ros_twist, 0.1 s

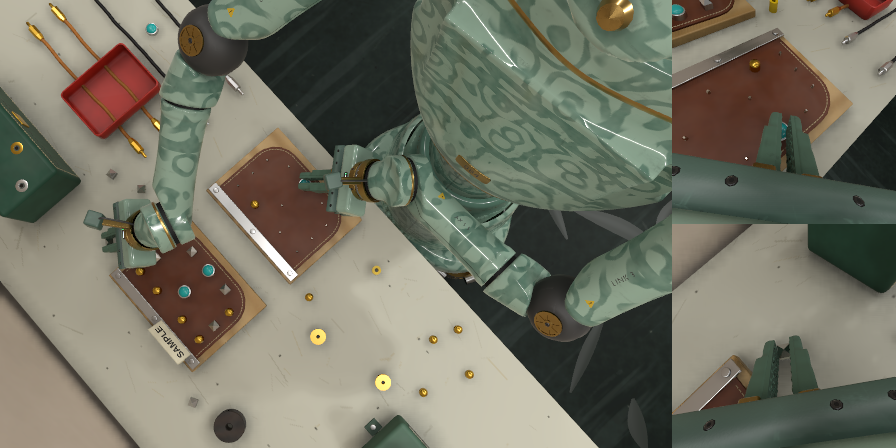R 601 -405 29, 51 -48 -72, -68 -73 1, 13. L 297 -201 52, 41 -65 -64, -85 -53 -1, 7. Base. Camera 404 -40 1125, -8 -7 -99, -64 77 -1

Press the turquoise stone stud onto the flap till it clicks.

right_twist: {linear: {x: 0.000, y: 0.000, z: 0.000}, angular: {x: 0.00, y: 0.00, z: 0.00}}
right_gripper: {position: 0.000}
left_twist: {linear: {x: 0.000, y: 0.000, z: 0.000}, angular: {x: 0.00, y: 0.00, z: 0.00}}
left_gripper: {position: 0.009}
cmd_vel: {linear: {x: 0.000, y: 0.000}, angular: {z: 0.00}}
